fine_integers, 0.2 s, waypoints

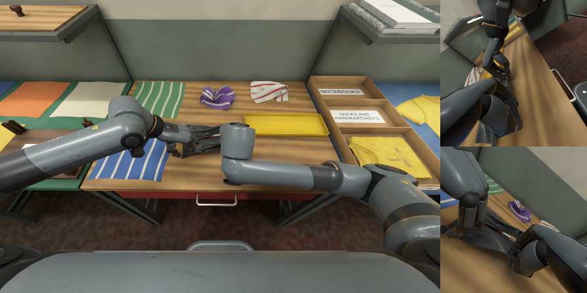R 460 -21 821, 5 1 -100, 100 1 5, 0, tips 17 43 121, 24 56 124, 6 56 123, -13 52 121. L 431 122 827, 0 2 -100, -32 95 2, 24, tips 17 -27 124, 25 -67 125, 6 -67 124, -14 -67 121. Base. Head 0 55. Camera 122 0 1304, 57 0 -82, 0 -100 0
46025,-2074,82085,21901,22072,625,0,1706,4343,12140,2433,5615,12389,560,5604,12340,-1305,5240,12084,43081,12189,82705,-5143,30932,349,2385,1675,-2674,12368,2533,-6708,12491,560,-6711,12443,-1442,-6749,12081,0,0,0,-9,9592

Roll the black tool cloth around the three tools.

46038,-2082,82079,21776,22059,695,0,1830,4930,11933,2438,5071,12197,560,5465,12275,-1322,5232,12086,43894,11766,82891,-3384,31193,73,2931,1675,-2474,12368,2534,-6908,12491,560,-6911,12443,-1442,-6849,12081,42,0,-1,29,9605
